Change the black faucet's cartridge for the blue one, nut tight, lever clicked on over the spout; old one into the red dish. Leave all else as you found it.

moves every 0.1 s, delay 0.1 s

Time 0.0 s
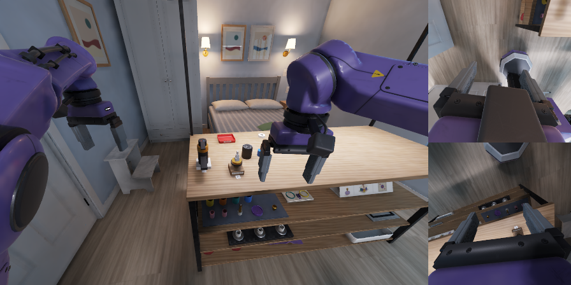C530 R541560312500600500400500506094e600526256 L422556339500600500600500494094e457517264

hold
B504500501
B513500505
B525500510
B538501515
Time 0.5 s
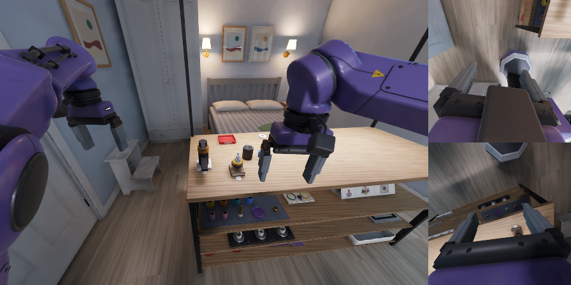C529 R541560313500600501400500506094e600526256 L422556339500600500600500494094e457517264

B548501519
B556501521
L499501501 B562501523
B565502525
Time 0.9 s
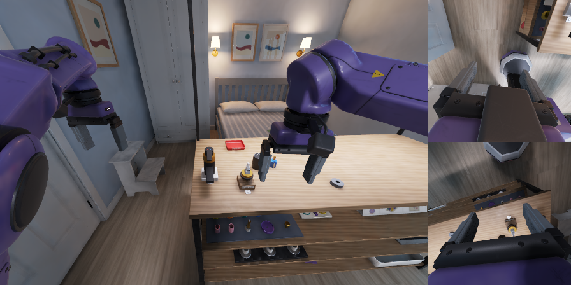C530 R541560312500600500400500506094e601526252 L422556339500600500600500494094e457517261

B564502525
B561501523
R499499499 B556501520
B548501518
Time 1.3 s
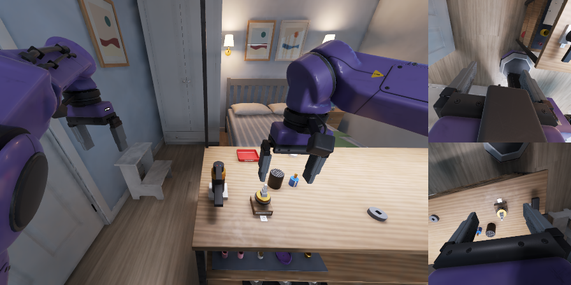C530 R542560312500600500400500506094e601526252 L422557338500600500600500494094e457517261

R500499498 L501499498 B537501515
L500499498 B525500509
B512500504
hold
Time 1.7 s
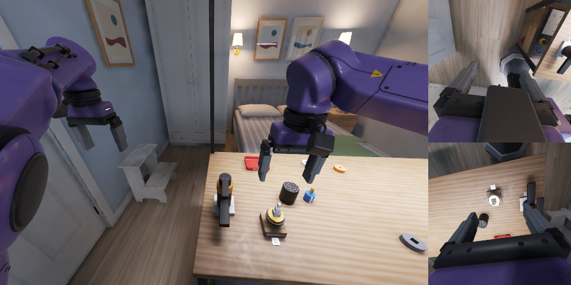C530 R541560312500600500400500506094e600526255 L422557338500600499600500494094e457517262

hold
hold
hold
hold
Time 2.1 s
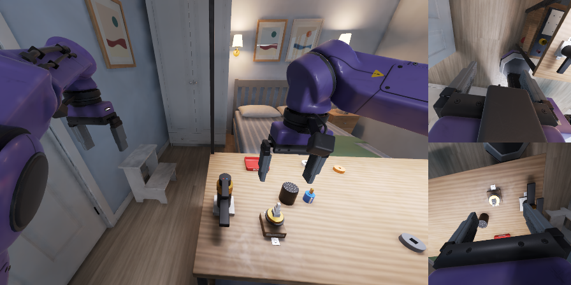C530 R541560312500600500400500506094e600526257 L422556339500600500600500494094e457517264

hold
hold
hold
hold
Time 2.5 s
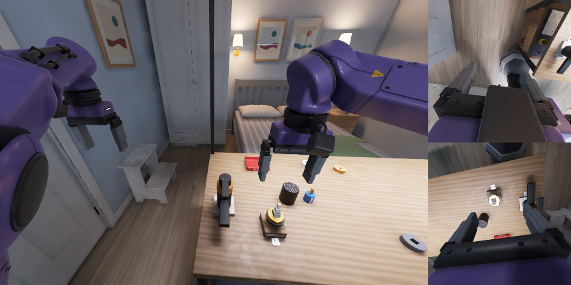C530 R541560312500600500400500506094e600526256 L422556339500600500600500494094e457517264

R503500501500509500480e505505504 L512502501500500500468
R508500501500519500500 L525503500
R514500502500533500500 L544505501e514499487
R519500502500544500500 L558507501e509496482
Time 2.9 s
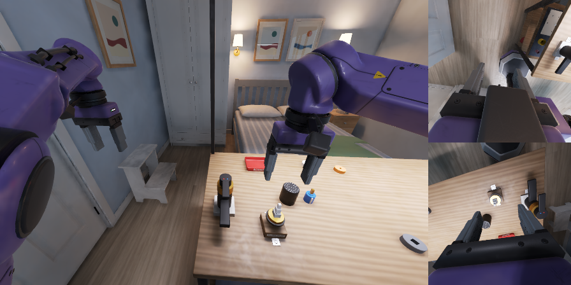C530 R543560313500600500402500518074e602527257 L426557339500600500600500494062e459517263

R522500503500553500500 L568509501e502494480
R523500503500558500500 L572510501e496493482
R523501503500560500500 L574510501e491493488
R524501503500561500500 L575510501e488495495
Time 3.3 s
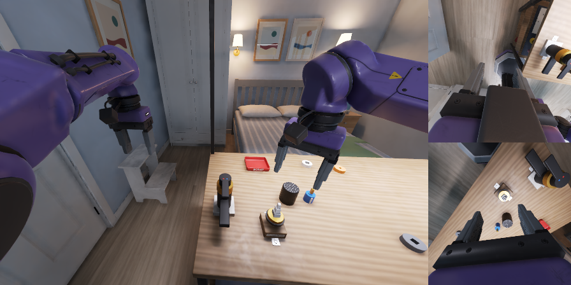C530 R550560314500600500429500571074e604528255 L448560339499600500600501494062e461516258

R524500504500561500500 L576509501e487497503
R524500504500561500500 L576509501e487500511
R523500504500561500500e510506495 L575509502e489503519
R524501503500561499500e510507496 L575510502500501499500e492508525
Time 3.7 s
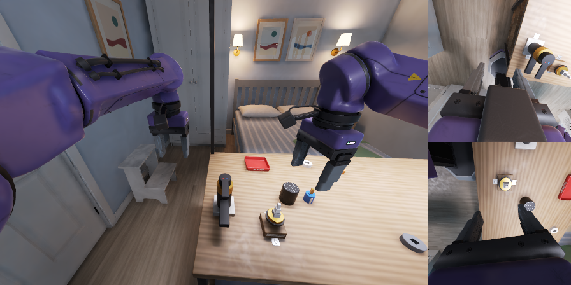C530 R558560315500600500492500600074e607530252 L473564340499600500600501494062e457515257

R524500503500561499500e509506495 L575510502e497512531
R524500504500560499500 L574511502e505517533
R524500504500560500500 L564519501e509518530
R524501504500560500500 L552528501e510517526
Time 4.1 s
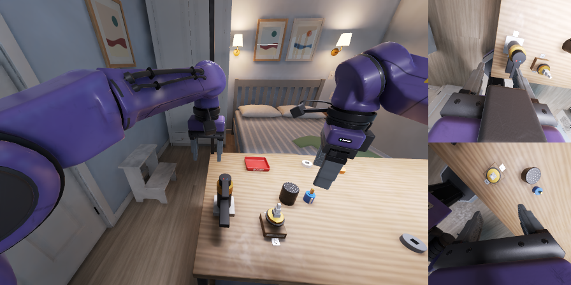C530 R566561316500600500559500581074e611532251 L498567340499600500600501493062e456518267

R523501503500559500500 L534534501e504513519
R521500503500555500500 L518534501e500508512
R517500502500546499500 L507524500e498503506
R513499501500535499500
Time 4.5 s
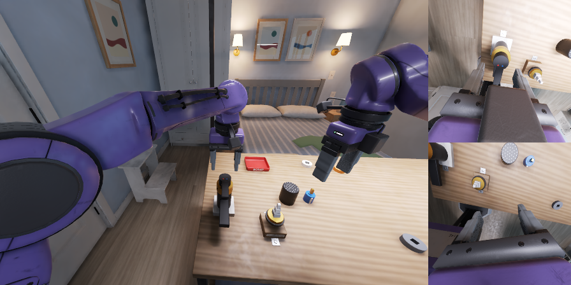C530 R573561317500600500596500528074e613534249 L509578341499600500600501494062e458523274

R508500500500521500500
R504500500500510500500
hold
hold
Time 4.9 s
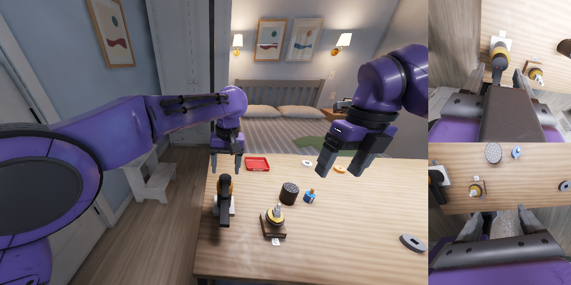C530 R576561318500600500600500503074e614535248 L510580341500600500600500493062e458523274

hold
L500511500
L500523500500499500500
L500532500
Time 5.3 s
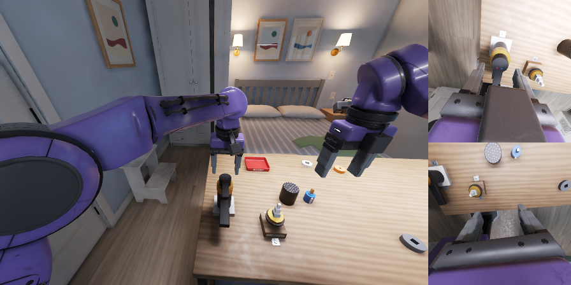C530 R576561318500600500600500503074e614535248 L510581341500600500600500494062e458523274

L500532501
L500524500
L500516500
L500508500
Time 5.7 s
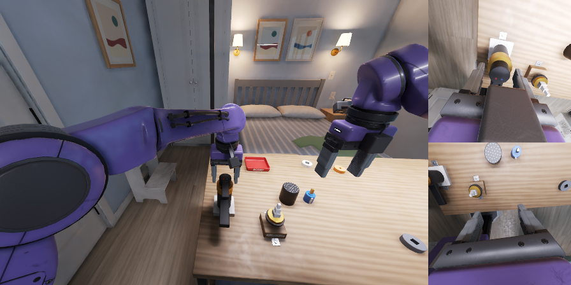C530 R576561318500600500600500503074e614535248 L510591341500600500600500494062e459524275

hold
hold
L500500500500500500460
L500500499500500500460
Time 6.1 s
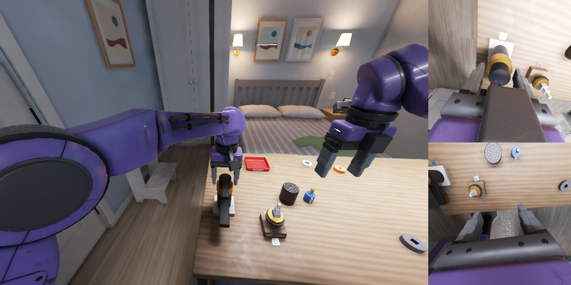C530 R576561318500600500600500503074e614535248 L510592341500600500600500494062e459524275

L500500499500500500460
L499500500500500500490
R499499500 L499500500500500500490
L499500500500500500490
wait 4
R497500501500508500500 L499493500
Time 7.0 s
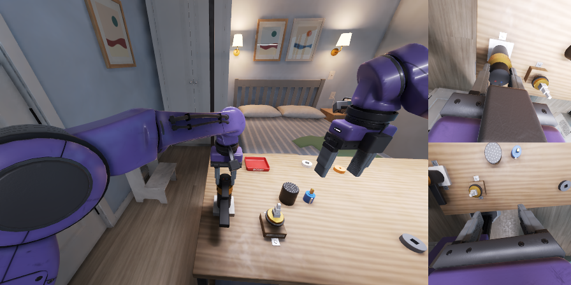C530 R576561318500600500600500503074e614534248 L510593341500600500600500494041e459524276

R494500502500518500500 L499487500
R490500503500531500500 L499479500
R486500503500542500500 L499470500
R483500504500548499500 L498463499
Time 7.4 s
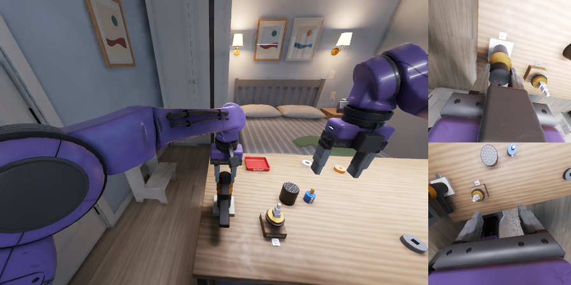C530 R574561318500600500598500481074e613534249 L510589341500600500600500495041e458524275

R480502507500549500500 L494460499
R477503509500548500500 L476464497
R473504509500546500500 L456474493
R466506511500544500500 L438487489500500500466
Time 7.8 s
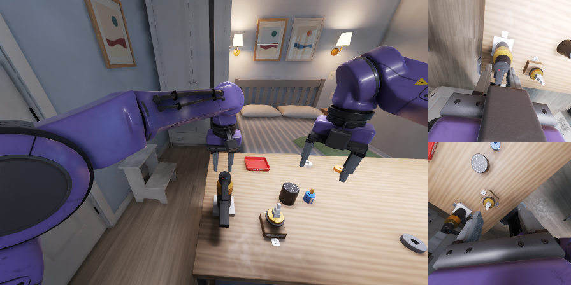C530 R567562321500600500573500431074e611534253 L505577340500600500600500494031e457522273

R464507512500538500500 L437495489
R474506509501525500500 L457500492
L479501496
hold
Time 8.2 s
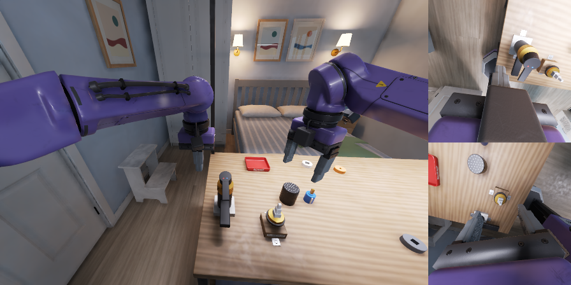C530 R558564324501600500541500409074e607533260 L488575337501600500600499494000e445516266

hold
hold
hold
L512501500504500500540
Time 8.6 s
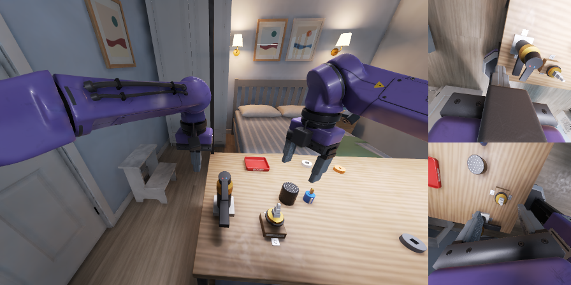C530 R557564324500600500539500408074e606533260 L487574337500600500600500494000e443516266

L527501500509500499540
L547502499515501499540
L556503499519501499533e523497487
L552508500518501499500e517500494
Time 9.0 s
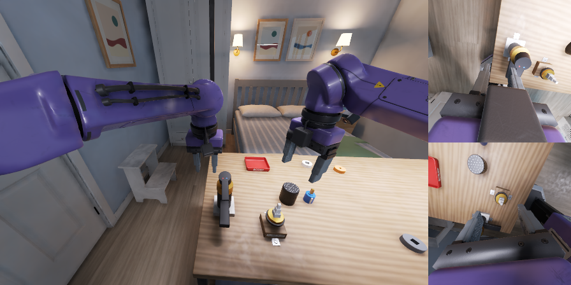C530 R557564324500600500539500408074e606533260 L497575337501599511600500494055e447515263

L539512502513500499500e508502502
L522511503508500499500e503503504
Le500501503
hold
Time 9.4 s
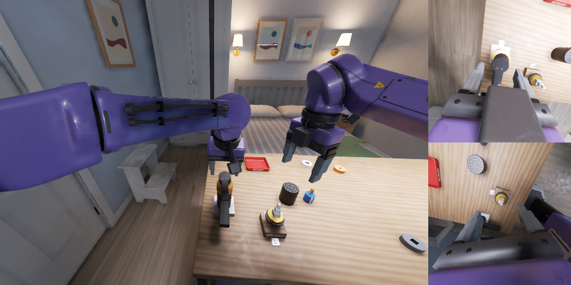C530 R557564324500600500539500408074e606533260 L509578338501597525600500494064e452515262

hold
L500500499
hold
L500505501
L500515504
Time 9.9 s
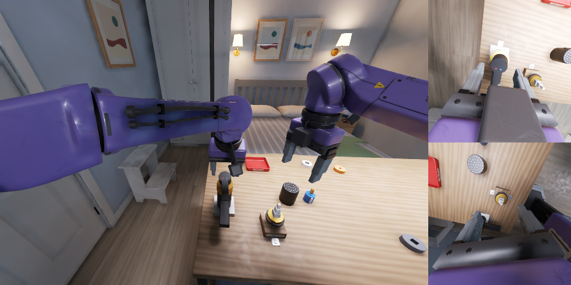C530 R557564324500600500539500408074e606533260 L510579338501597526600500494064e452516263

L501523507
L501527508
L501524507
L500518504
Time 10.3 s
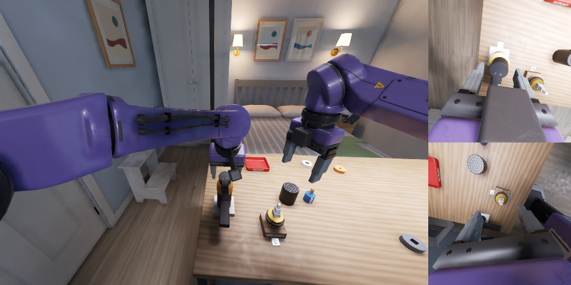C530 R557564324500600500539500408074e606533260 L510585340501597526600500494064e453517265

L500510501
hold
hold
hold
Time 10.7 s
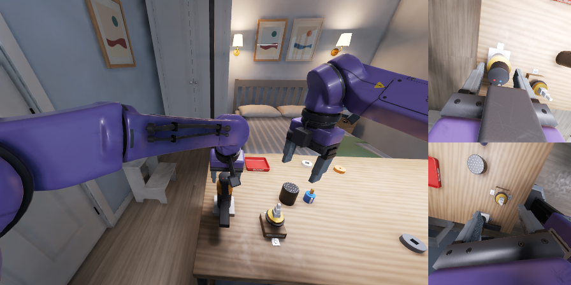C530 R557564324500600500539500408074e606533260 L510590340501597526600500494064e454517266

L500500500500499500460
L500500500500499500460
L500500500500500500460
L500500500500500499490
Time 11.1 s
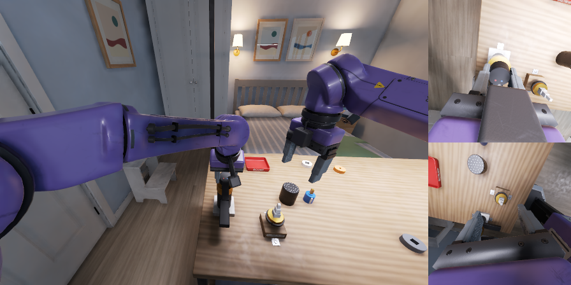C530 R557564324500600500539500408074e606533260 L510590340501597526600500494041e454517266

L500500500500500499490
L500500500500500500490
hold
hold
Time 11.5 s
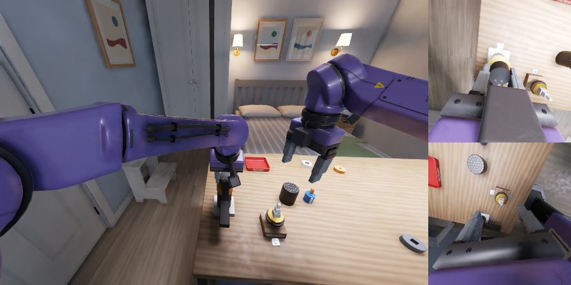C530 R557564324500600500539500408074e606533260 L510590340502597526600500494041e454517266

hold
hold
hold
L499496500492500500500
L499491500485500501500
